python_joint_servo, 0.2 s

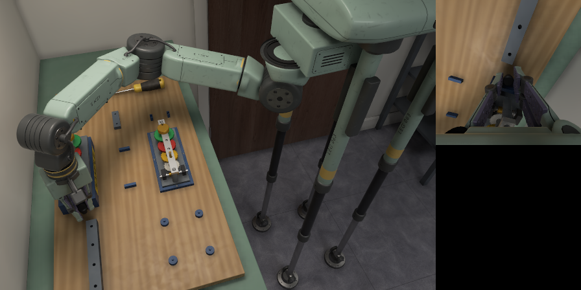R joints 30 100 -82 84 -81 99 -52, 780 124 65, 0 0 -100, 95 30 0, 20. Torso joints 619. Base. Camera 634 658 791, -22 -63 -74, -95 33 1
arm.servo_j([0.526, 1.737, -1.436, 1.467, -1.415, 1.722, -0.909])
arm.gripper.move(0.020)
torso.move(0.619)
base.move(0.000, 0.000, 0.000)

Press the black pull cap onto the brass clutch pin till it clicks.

arm.servo_j([0.513, 1.794, -1.393, 1.421, -1.369, 1.778, -0.924])
arm.gripper.move(0.009)
